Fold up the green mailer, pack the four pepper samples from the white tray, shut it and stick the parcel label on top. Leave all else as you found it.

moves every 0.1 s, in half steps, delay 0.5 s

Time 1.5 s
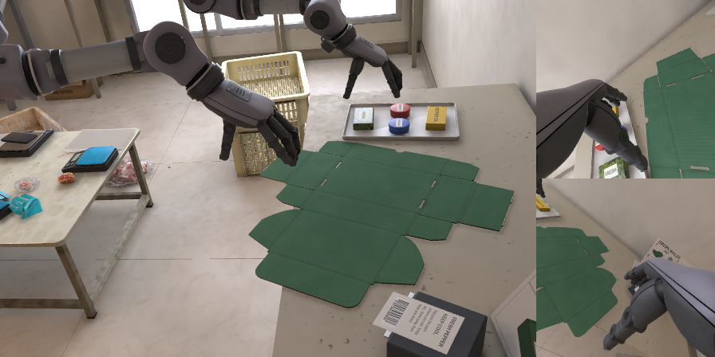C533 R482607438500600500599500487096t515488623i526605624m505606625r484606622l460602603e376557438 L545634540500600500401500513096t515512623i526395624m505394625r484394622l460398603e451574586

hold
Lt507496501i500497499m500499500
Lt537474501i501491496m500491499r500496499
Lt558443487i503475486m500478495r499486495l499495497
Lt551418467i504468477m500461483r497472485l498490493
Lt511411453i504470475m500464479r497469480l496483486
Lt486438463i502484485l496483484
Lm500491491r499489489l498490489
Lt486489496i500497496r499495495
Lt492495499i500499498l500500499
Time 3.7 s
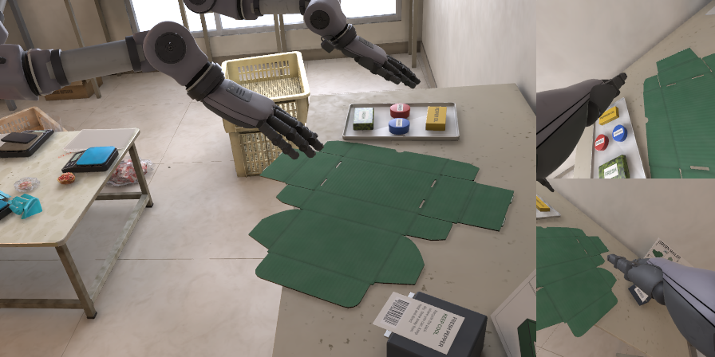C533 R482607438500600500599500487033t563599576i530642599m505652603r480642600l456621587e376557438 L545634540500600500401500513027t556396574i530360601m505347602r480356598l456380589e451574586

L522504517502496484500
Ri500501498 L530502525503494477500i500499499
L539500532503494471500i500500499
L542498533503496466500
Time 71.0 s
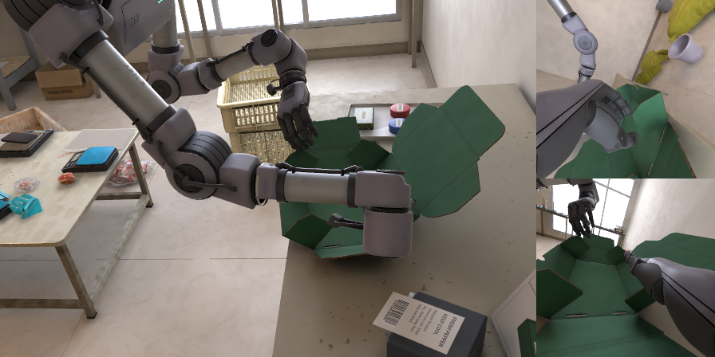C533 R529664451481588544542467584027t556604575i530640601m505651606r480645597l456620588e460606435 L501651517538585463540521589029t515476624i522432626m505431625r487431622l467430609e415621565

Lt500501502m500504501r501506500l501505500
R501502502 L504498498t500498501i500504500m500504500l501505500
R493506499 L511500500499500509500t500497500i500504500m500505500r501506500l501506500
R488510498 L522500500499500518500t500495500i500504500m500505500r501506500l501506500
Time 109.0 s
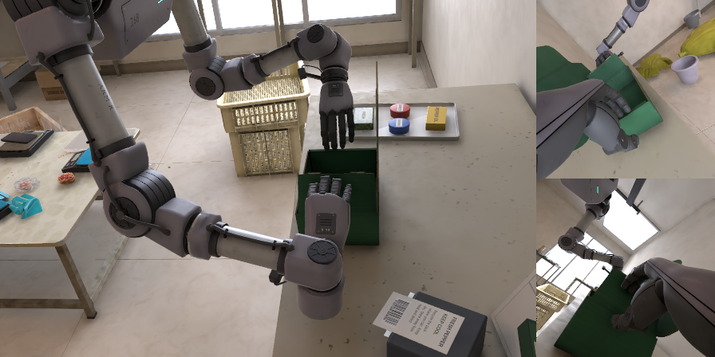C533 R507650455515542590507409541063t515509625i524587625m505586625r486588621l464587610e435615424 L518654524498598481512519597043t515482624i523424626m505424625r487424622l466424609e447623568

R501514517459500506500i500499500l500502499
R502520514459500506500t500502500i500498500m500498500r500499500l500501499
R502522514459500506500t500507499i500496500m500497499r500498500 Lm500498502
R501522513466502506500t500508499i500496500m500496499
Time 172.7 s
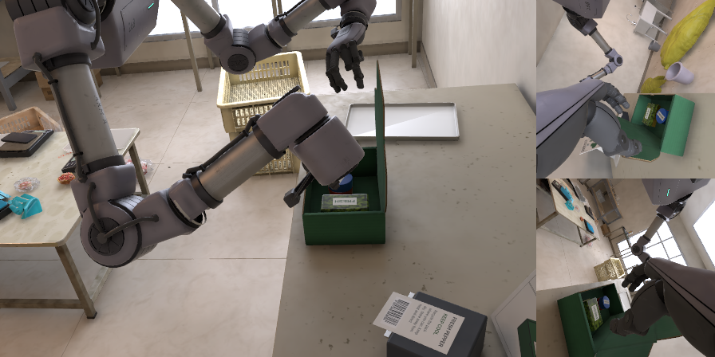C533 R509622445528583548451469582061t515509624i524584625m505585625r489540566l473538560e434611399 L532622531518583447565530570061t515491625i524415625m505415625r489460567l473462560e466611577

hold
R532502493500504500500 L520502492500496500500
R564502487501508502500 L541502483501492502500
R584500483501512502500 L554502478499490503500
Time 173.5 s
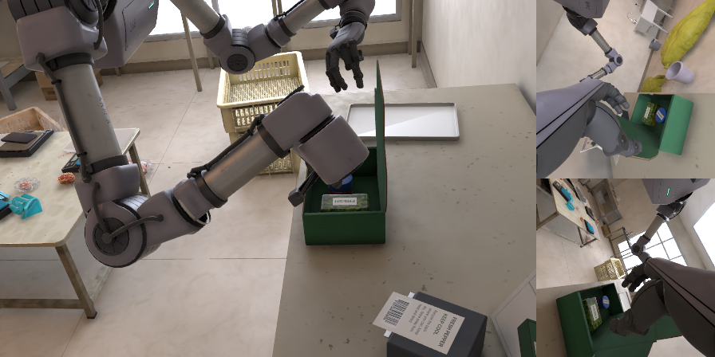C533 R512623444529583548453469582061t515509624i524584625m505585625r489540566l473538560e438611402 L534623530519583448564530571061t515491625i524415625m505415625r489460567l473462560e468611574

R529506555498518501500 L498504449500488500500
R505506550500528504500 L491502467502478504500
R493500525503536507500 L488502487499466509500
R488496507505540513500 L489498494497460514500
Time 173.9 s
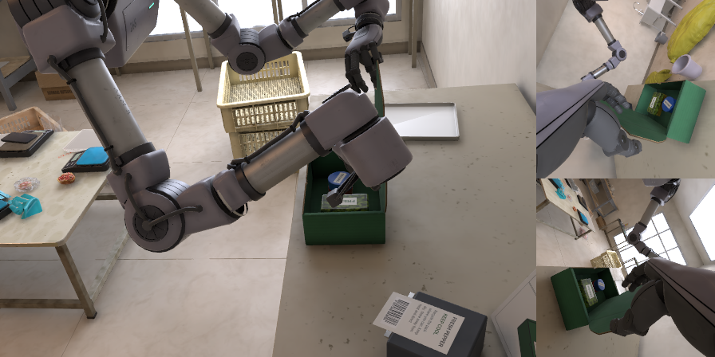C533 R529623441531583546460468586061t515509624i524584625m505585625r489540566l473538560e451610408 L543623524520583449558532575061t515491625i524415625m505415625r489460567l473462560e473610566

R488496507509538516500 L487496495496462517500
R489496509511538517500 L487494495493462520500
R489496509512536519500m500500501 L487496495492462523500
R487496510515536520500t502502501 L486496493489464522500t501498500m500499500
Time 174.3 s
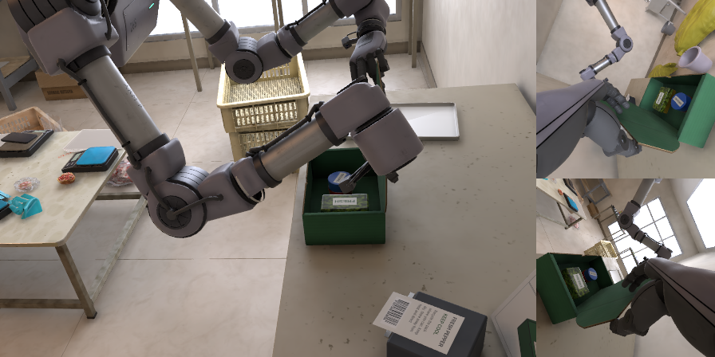C533 R534624449537584539478467592062t515508624i524584625m505585625r489540566l473538560e449614416 L543624516526584453544533584061t515492625i524415625m505415625r489460567l473462560e468613560

R489494511518536518500 L488494492487464521500
R490496513521536515500 L487494490484464519500t502498500m500498500
R490496517522536512500t503503500 L487496488482464518500
R489496520523534510500t502501500 L485496485478464515500t503498500
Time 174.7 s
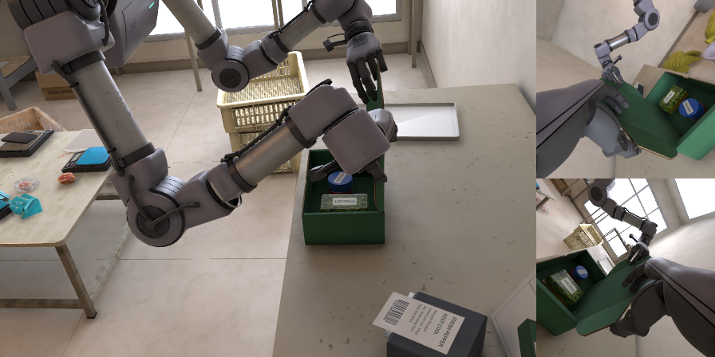C533 R532623450536587535507460591062t514507624i524584625m505585625r489540566l473538560e440617416 L540623515526587457515540590062t514492624i524415625m505416625r489460567l473462560e459617560

R490496523527534508500t502505500i500498500m500498499r500500499l500500499 L485496480476466514500t504497500m500497500
R494498528531528507500t501510500i500495500m500495499r500500497l500500497 L487496473471472514500
R497498529533522506500t501511500i500494500m500494499 L492496471471480514500m500497500
R500498522523512503500t501500500i500502500m500502500r500500501l500500501 L495498478480488510500t504497500m500497500
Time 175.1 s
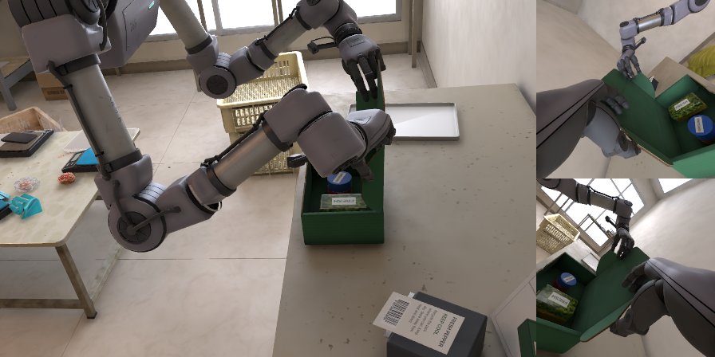C533 R530622453535586538531452582062t514507625i524584625m505585626r489540566l473538560e431620419 L538622514524586455490548587062t513493624i524415625m505417625r489460567l473462560e450621560

Rr500500503
Rt502497500 Lt503497500
Rt502499500i500502500
Rt502499500
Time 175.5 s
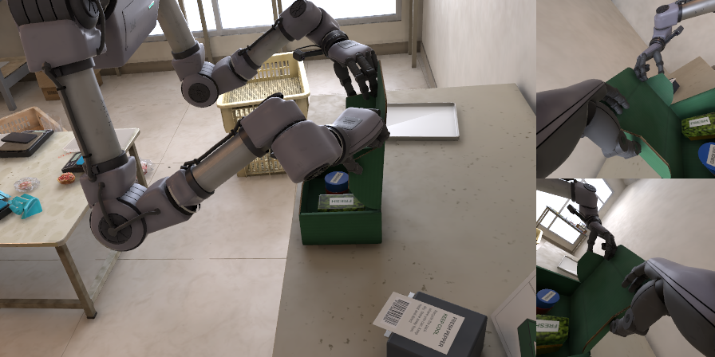C533 R528621459539579548552438560054t514511625i524580625m505580625r489540563l473538558e422622425 L535621509526579444465562571062t514492624i524415625m505415625r489460567l473462560e440623555

R500500500502500499500i500502500m500502500 L500500500496498500500t502498500i500499500m500498501
R499498492518506492500t503499500 L499496509480492498500t502499500
R496496484535512486500i500501500 L499494518463486494500
R492494480544514482500 L494494522453482491500
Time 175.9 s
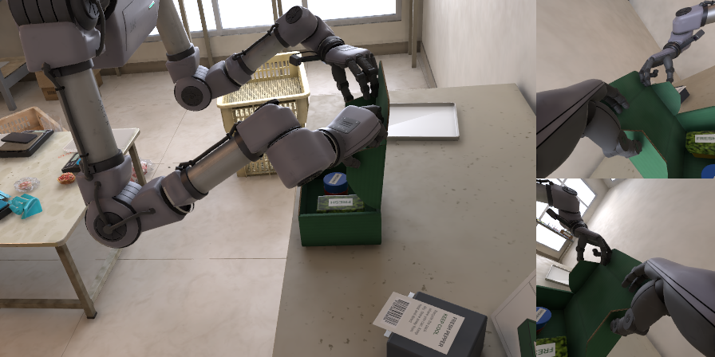C533 R529621460539577550553436556061t514508625i524584625m505584625r489540566l473538560e422622426 L535621507525577442463563568062t516491624i524415625m505414625r489460567l473462560e439623554

R495494478547514483500t502500500i500501500 L497494523451482492500t501499500i500499500m500499500
R499496477550512486500 L500498522449486497500
R500502478551508492500t501502500 L504502520449490502500m500501499
R502504480552506494500m500501500 L506504519448494504500t500499501
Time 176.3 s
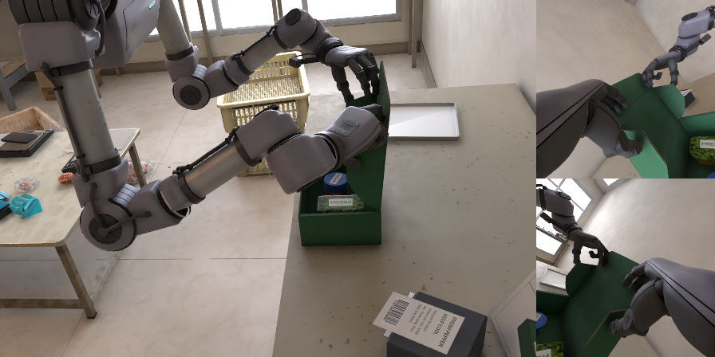C533 R528620458547566559551425543065t515506624i524586625m505586625r489540566l473538560e417621421 L535620509531566431461575554064t516492624i524414625m505413626r489460567l473462560e435623561

R502504480552504496500t500503500 L506504519447496507500
R504502483546502503500t500503500 L507504517455498512500
R508502488538500514500 L509504511465500521500t500499500
R512504493527498530500t500503500 L512504504480502534500
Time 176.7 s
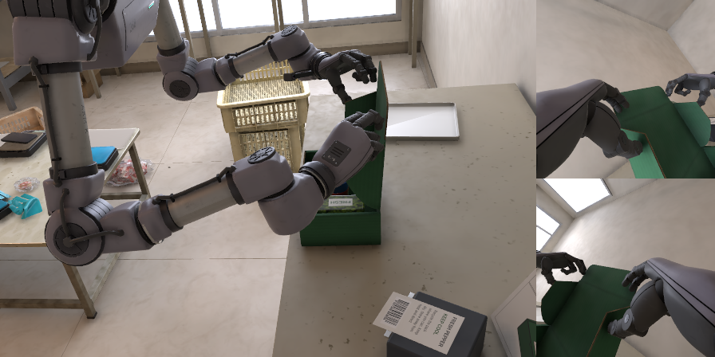C533 R528619454556538573546412511067t516505624i524587625m505586625r489540566l473538560e411617410 L535619513539538416458588520065t516493624i524413625m505413625r489460567l473462560e428622573

R514506498516496543500 L514506498493504546500
R517508499510496550500 L516506498500504552500
R516506498508496551500 L519506499502506551500
R517502499506488545500 L518504497505512548500t501500500
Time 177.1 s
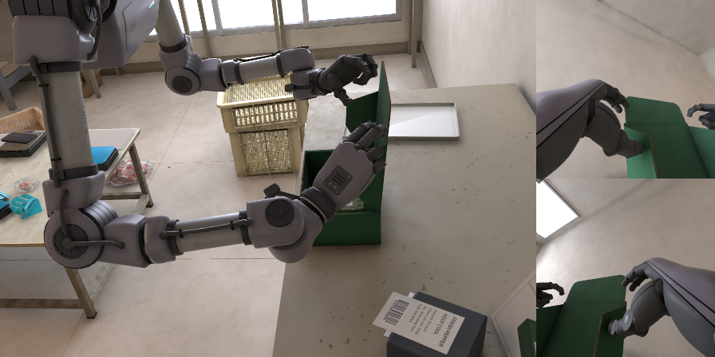C533 R529619451557519580548414486066t515506624i524587625m505587625r489540566l473538560e413617409 L536619516538518409450587496065t515493625i524413625m505413625r489460567l473462560e430621576

R519502505502478540500 L518502491508522540500
R521502509497466534500 L516502487511534532500
R518504512492458529500 L515504483513542525500
R515504515490456523500t502501501 L512504482513546521500
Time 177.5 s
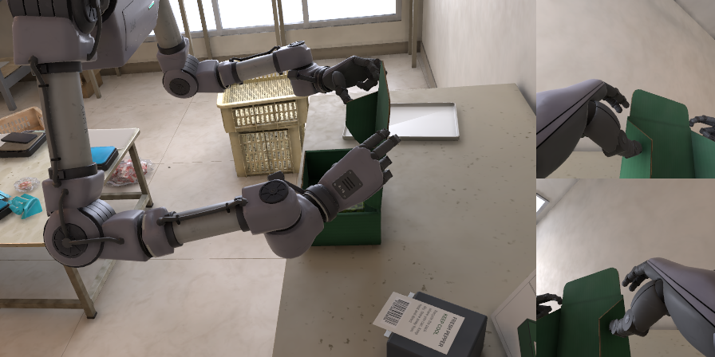C533 R531621451547528584574435481064t515507624i524587625m505587625r489540566l473538560e412618412 L539621516527527408424565497064t515493625i524413625m505413625r489460567l473462560e428622572

R511504517489454520500 L509504481514548518500
R509502518487454516500t502500501 L506502482517546515500
R508502518486452514500 L502502480518548512500t501499499
R507502521486450514500 L501502476517550510500
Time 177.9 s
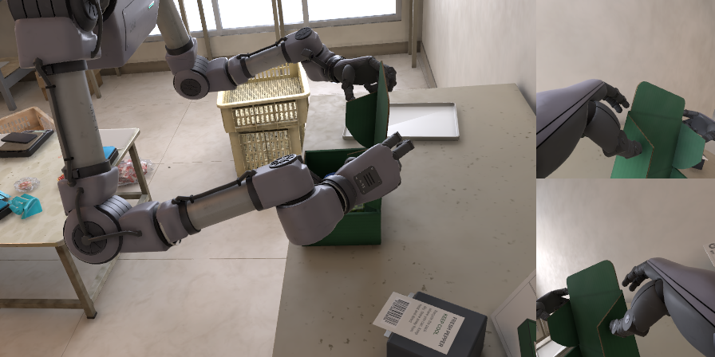C533 R534622452519537591590456499064t515508624i524587625m505587625r489540566l473538560e423618412 L541622513499537407412544519065t515493625i524413625m505413625r489460567l473462560e440621570

R502502521485454511500t501501500 L500500478516546507500
R485502515488470492500 L482500488511530489500
R463504511491488473500t501502499 L462504498504512472500t502497501
R447510507494496466500 L445510503496504465500
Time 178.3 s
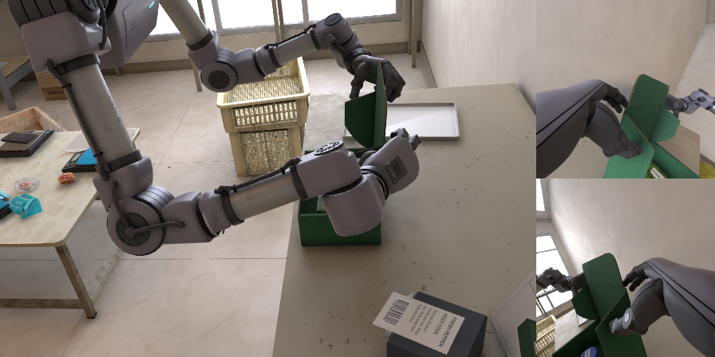C533 R535623456483545588589469533065t515507625i524587625m505587625r489540566l473538560e441616414 L541623510464545418420531552065t515494624i524413625m505413625r489460567l473462560e459617566

R447510507497494462500 L446512505494506464500
R455512506497492462500 L454512504496508463500
R456516507498490464500 L457516500496510463500
R452522509496488465500t500501500 L452522500496510463500
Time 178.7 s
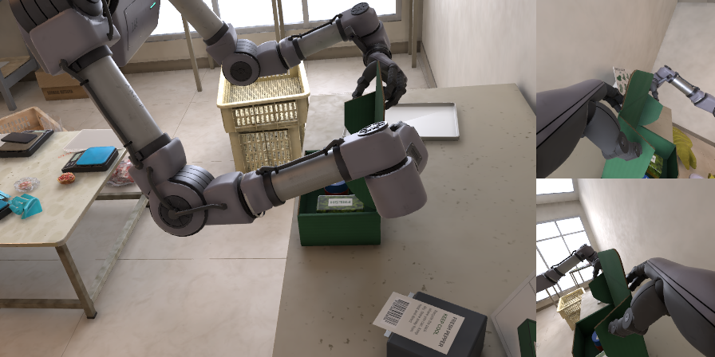C533 R530624459468555577577467555066t516506624i524587625m505587625r489540566l473538560e450614417 L536624508452555432437533571066t515494624i524413625m505413625r489460567l473462560e466614561

R454526508496488463500 L453526502496510463500t499499500
R459528506496490463500t499501501 L458528502498510464500
R459532506494490464500 L460532502498510464500i500501500
R462534507494490464500 L461534501500510463500
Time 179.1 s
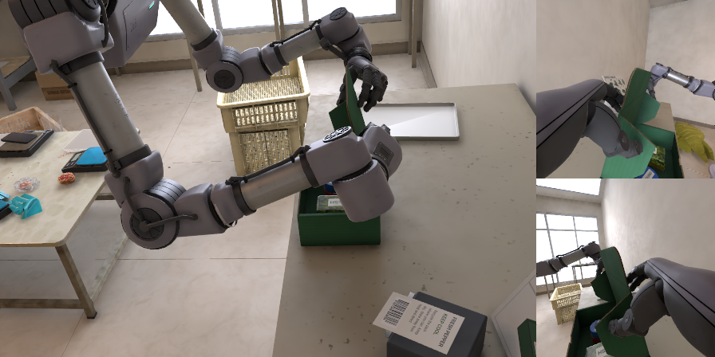C533 R522627460479563575564451559065t516507624i524587625m505587625r489540566l473538560e438617415 L528627509462563432451548572065t517493624i524413625m505413625r489460567l473462560e456618564

R466536507492490464500t499502500i500499500 L465536499500510463500t498498500
R470538506491492463500t499501500 L470538500502510462500
R474540504488492466500t500506500i500497500m500497500r500500499l500500499 L473540502504508464500t498497500
R478530494479492476500t500507500i500496500m500496500r500500497l500500497 L480532510516508472500
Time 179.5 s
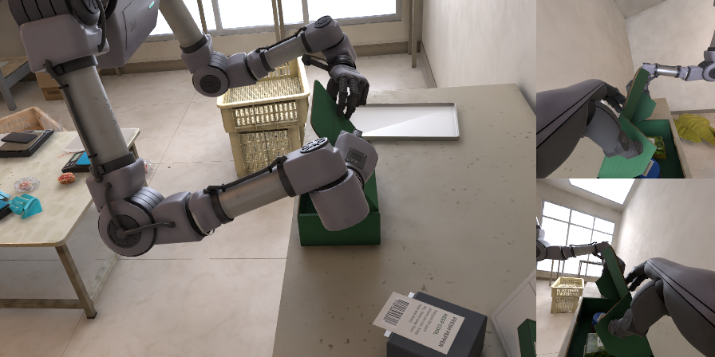C533 R514633461490570571545440566066t516506625i524588625m505587625r489540566l473538560e430619415 L519632509475570433470560574066t516494624i524413625m505413625r489460567l473462560e447621566

R484520483469492489500 L489520520529508482500
R489514474462494496500t500506500i500494500m500496500r500500497 L497514523536506487500t500499500
R490516476462494498500t500495499i500501500m500503500r500500502l500500502 L495516524535504490500t501501500i500503500
R485532485473496498500i500501500 L489530520526504494500
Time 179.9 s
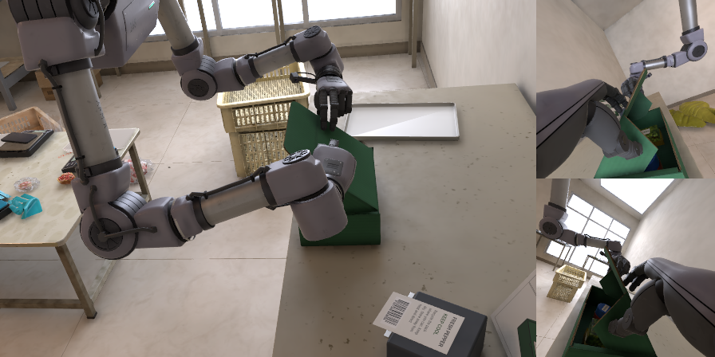C533 R508640462505575566525435572066t515506625i524587625m505587625r489540566l473538560e422620416 L513640510490575435492565576066t515494624i524413625m505413625r489460567l473462560e439622567

R484546492484498498500t500494500 L486546512516502496500
R484548498 L485550506
R487538499 L486540503
R494522500i500499500 L494522500
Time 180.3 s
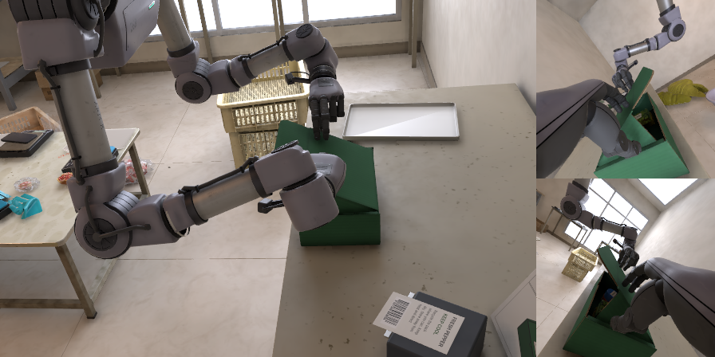C533 R505645457507588546518453587056t515513625i524586625m505583625r489540563l473538557e421620418 L512645515497588453502547588064t514492624i524413625m505413625r489460567l473462560e437623563

hold
hold
hold
L472468501497502499500
